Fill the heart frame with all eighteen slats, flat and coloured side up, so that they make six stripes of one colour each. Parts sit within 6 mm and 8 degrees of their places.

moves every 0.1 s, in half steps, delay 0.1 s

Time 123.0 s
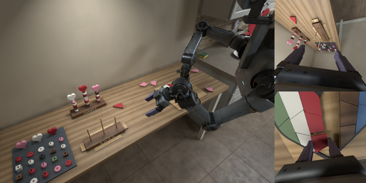C540 R592714508500600500584500554046e625603560 L511654399430571510499512401094e605684398

hold
R500502500
R500504500500498500500
R501510498
R501518498
R500520500
R497516501
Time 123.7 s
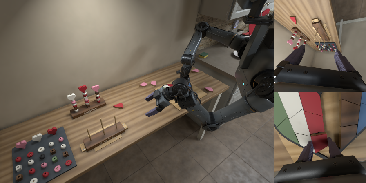C540 R592716507500600500584500555046e624605559 L511654399430571510499512401094e605684398

R496510500
R496506500
R496502500
hold
hold
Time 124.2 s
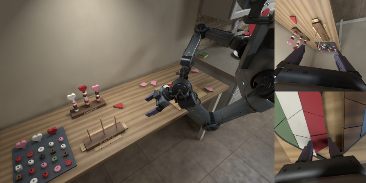C540 R591719508500600500584500555046e623606558 L511654399430571510499512401094e605684398

R500500500500500500510
R500500500500500500509
hold
hold
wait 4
R500488500500500500507
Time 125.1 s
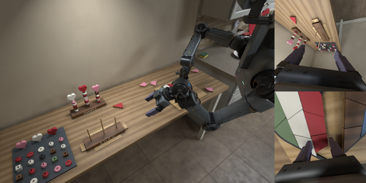C540 R591719508500600500584500555055e623606558 L511654399430571510499512401094e605684398

R501478503500502500500
R505478509500506500500
R514482519500510500500
R530490543500522500500e548504542
R547496568500536500500e578518563
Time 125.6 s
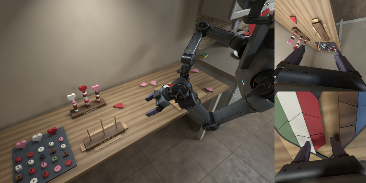C540 R592714510500600500586500551062e626604561 L511654399430571510499512401094e605684398

R562500589500546500500
R568502600500552500500e621520568
R571502604500556500500e635526561
R575500605501556498500e637522545
R572500606501556498500e635514531 Le498502499
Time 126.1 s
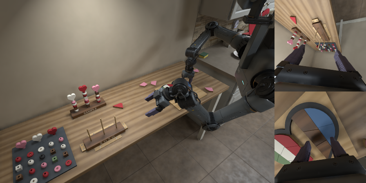C540 R609714534500600499600500509062e656610579 L511654399430571510498512401094e605684399

R573500605500556500500e636520518
R572500606500556500500e630516505
R572504606501556498500e622518495
R571500606500556500500
R571500604500556500500
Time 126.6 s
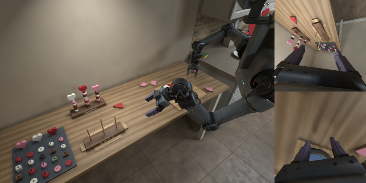C540 R629714564500600499590500456062e692614583 L511654399430571510498512401094e605684399

R571502604501556498500
R570504601503554499500
R559510588502546501500
R547516568500536500500
R528516542500522500500
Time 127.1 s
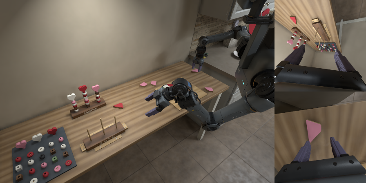C540 R648715591500600499556500417062e714617578 L511654399430571510498512401094e605684399

R515514521503512499500
R505508509
R499502502500500500500
hold
hold
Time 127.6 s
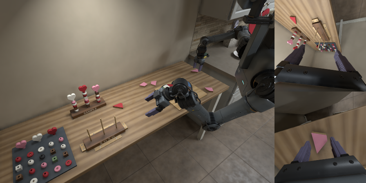C540 R652718598500600500547500411062e715617578 L511654399430571510499512401094e605684398

hold
hold
hold
R498500499
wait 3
R501516498
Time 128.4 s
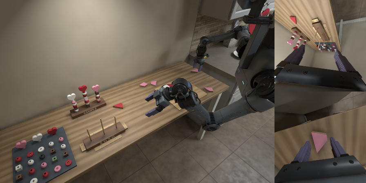C540 R651718598500600500547500412062e715617578 L511654399430571510499512401094e605684398

R501528498500500500476
R500522500
R500510500
hold
hold
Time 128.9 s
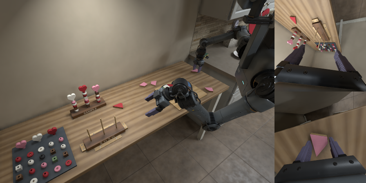C540 R652722597500600500547500412048e713617578 L511654399430571510499512401094e605684398

hold
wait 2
R500484500
R500468500
R497460492500496500500e516510492
R491460479500488500500e510508496
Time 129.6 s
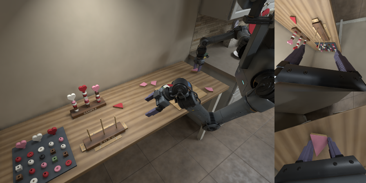C540 R651719597500600500547500412046e714617578 L511654399430571510499512401094e605684398

R478468454500476500500e497500501
R467482430501464498500
R454492409500454500500
R449498394498448499500
R448500391498444499500
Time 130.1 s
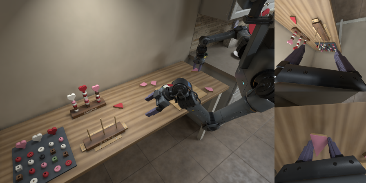C540 R644712582500600500569500428046e713617578 L511654399430571510499512401094e605684398

R446500391499444502500
R447500389499444502500
R449500389498444499500
R448500391498444499500e375486508
R446500391500444500500e364482499
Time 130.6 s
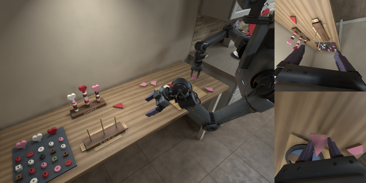C540 R630712551500600500596500474046e690615583 L511654399430571510499512401094e605684398

R446498391500444500500
R449500389498444499500
R448500391498444499500
R449500394499446502500e368498447
R456504408499454502500e391498445
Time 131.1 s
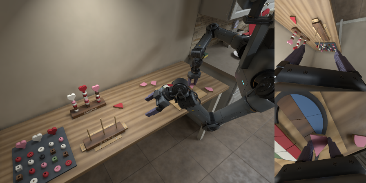C540 R616712521501600500596499528046e651613577 L511654399430571509499512401094e605684398

R466508427500464500500e415504449
R480508455498478499500e450504468
R490506478498490499500
R496504494500496500500
hold
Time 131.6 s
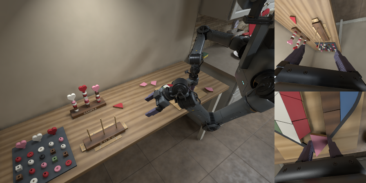C540 R608713504501600500584500554046e631613566 L511654399430571510499512401094e605684398

hold
hold
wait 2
R501500503
hold
hold
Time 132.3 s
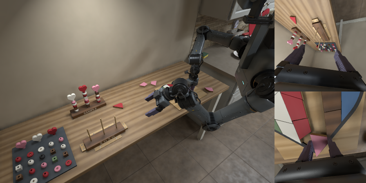C540 R608714504501600500584500555046e631613566 L511654399430571510499512401094e605684398

hold
hold
R498504499
R498512499
R500518500
R503518499
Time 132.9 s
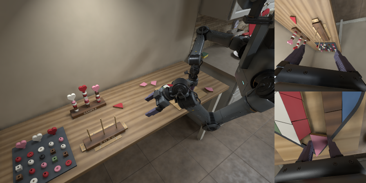C540 R608715504501600500584499555046e631614565 L511654399430571510499512401094e605684398

R501516498
R500510500
R503506503
hold
hold
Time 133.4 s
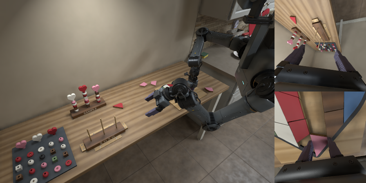C540 R608719504501600500584500555046e631616565 L511654399430571510499512401094e605684398

hold
R500500500500500500510
R500500500500500500509
hold
hold
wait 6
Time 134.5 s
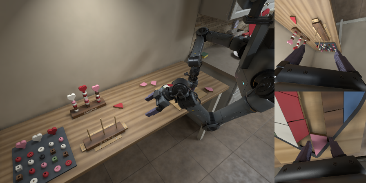C540 R608719504501600500584500555055e631616565 L511654399430571510499512401094e605684398

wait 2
R500488500500500500507
R499478502
R491478505500502500500
R477482512500506500500
R452490527500514500500
